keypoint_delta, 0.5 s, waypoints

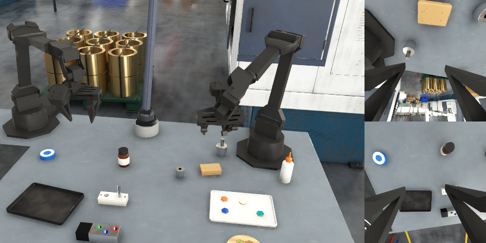R -292 511 938, 4 100 2, 98 -4 -19, 66. L 125 582 1013, -11 83 55, -98 -1 -18, 66. Camera 724, 1 48 88, 100 -3 0

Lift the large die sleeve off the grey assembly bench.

R500500500500500500500500500 L487583524585485559577482467
